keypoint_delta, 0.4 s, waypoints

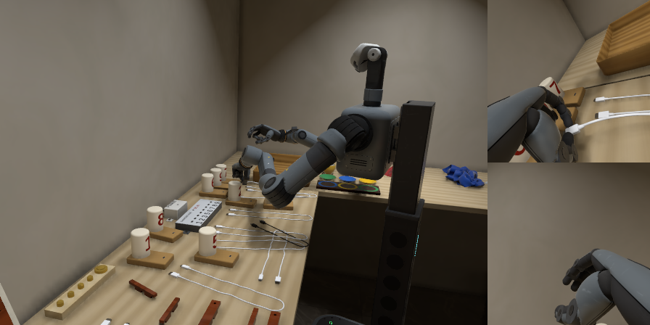R 60 346 1730, -73 36 -59, -67 -57 48, 34, tips 17 22 123, 26 72 124, 6 72 124, -13 40 67. L 6 545 1648, -4 98 19, 42 19 -89, 1, tips 17 -33 107, 25 -56 109, 6 -45 64, -13 -42 57. Base. Camera 607, 1 26 97, 100 -3 0

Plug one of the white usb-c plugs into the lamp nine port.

R502501496496497502502502498t500500500i500500500m500500500r500500499 L533471450470474582461461570t502490496i499509494m500500500r500501501 B500500500
